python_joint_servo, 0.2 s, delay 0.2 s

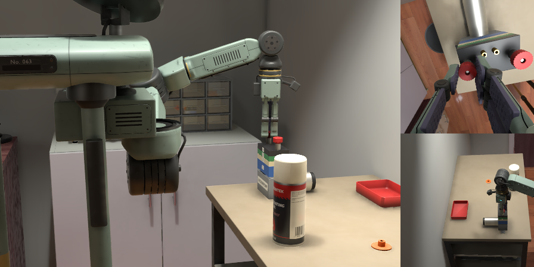R joints -90 112 69 95 65 108 0, 595 283 179, 0 0 -100, -23 -97 0, 24. Torso joints 599. Base. Camera 93 -1206 486, 19 96 -20, 98 -20 -1
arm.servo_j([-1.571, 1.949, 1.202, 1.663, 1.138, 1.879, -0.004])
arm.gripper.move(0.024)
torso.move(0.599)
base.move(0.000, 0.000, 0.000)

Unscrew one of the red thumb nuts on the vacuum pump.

arm.servo_j([-1.579, 1.955, 1.204, 1.671, 1.137, 1.870, -0.914])
arm.gripper.move(0.000)
